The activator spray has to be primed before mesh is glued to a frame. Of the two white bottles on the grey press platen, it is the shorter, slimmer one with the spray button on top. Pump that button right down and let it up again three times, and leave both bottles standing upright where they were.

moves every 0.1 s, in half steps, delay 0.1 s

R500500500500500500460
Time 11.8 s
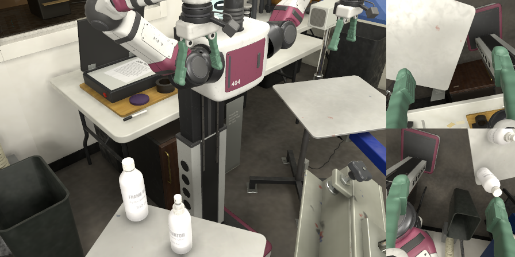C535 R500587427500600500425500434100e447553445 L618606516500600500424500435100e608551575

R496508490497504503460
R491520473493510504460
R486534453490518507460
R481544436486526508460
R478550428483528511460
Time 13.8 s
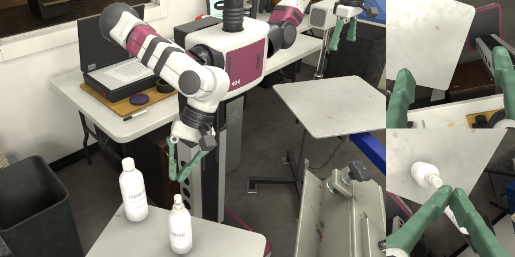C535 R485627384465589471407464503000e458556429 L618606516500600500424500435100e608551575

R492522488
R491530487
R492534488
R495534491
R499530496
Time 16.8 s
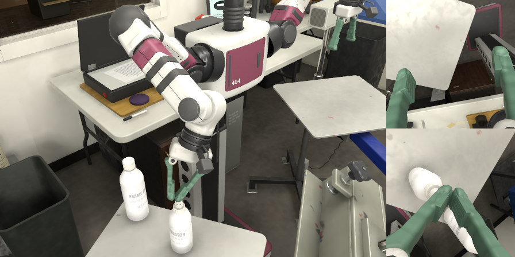C535 R484639381465589470407464503000e463557425 L618606517500600499424500435100e608551575

R496500496
R497490497
R497484500
R499488501
R501496501
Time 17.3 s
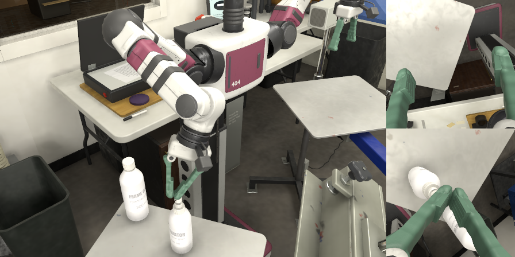C535 R483636381465589471407464503000e460558426 L618606516500600500424500435100e608551575

R500508500
R500516500
R500518497
R499520496
R499522496
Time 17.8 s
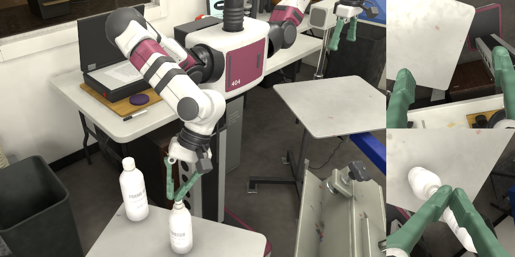C535 R483638381465589471407464503000e462557426 L618606516500600500424500435100e608551575

R499524496
R499524493
hold
R496524493
hold
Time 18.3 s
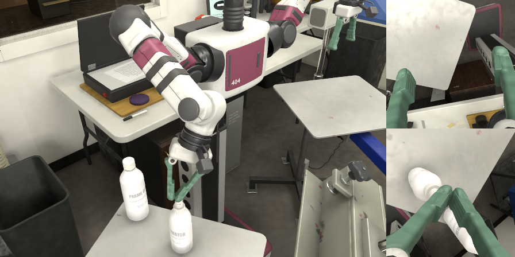C535 R484639381465589470407464503000e464557425 L618606517500600499424500435100e608551575

R496522493
R497514494
R497500497
R497482497
R499468501500500500540
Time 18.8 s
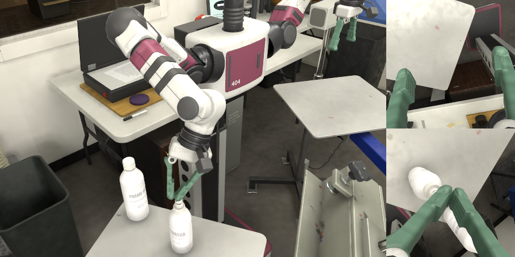C535 R484637381465589471407464503000e461558426 L618606516500600500424500435100e608551575

R502450511500500500540
R507438526500500500540
R511440539501500501540
R515448546501500501540
R518458552500500500540
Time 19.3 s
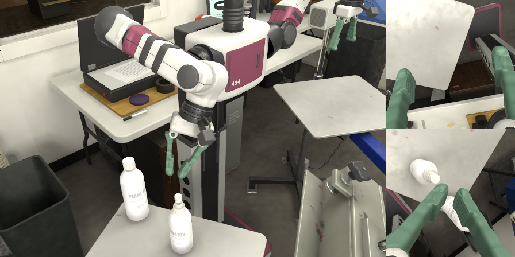C535 R485623387465589471407464502014e455557430 L618606516500600500424500435100e607551575

R518466555500502500540
R514478544501502501540
R510486532501500501540
R505494517500500500540
R501500504500500500540
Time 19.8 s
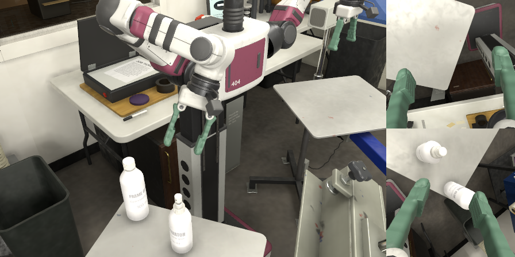C535 R489616399465589471407464502058e455552436 L618606516500600500424500435100e607551575

R499502499501500499537
hold
hold
hold
hold
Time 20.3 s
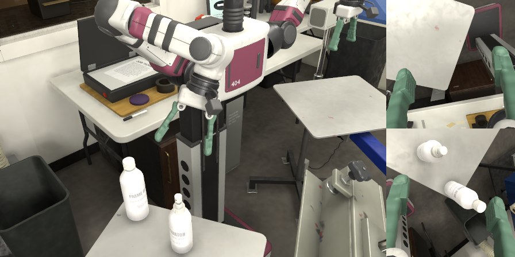C535 R489616398465589472407464502100e455553436 L618606516500600500424500435100e608551575

hold
hold
hold
hold
hold
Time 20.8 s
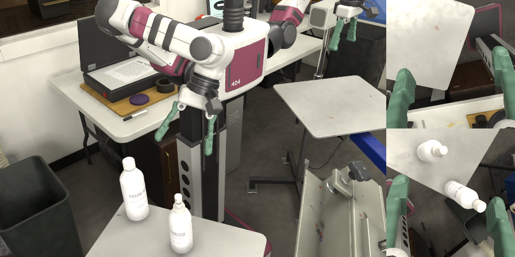C535 R489616399465589472407464502100e455553436 L618606516500600500424500435100e608551575

hold
hold
hold
hold
hold
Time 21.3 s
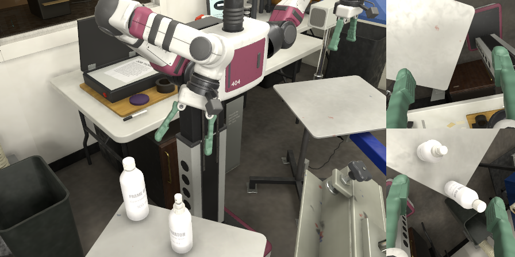C535 R489616399465589472407464502100e455553436 L618606516500600500424500435100e608551575

done
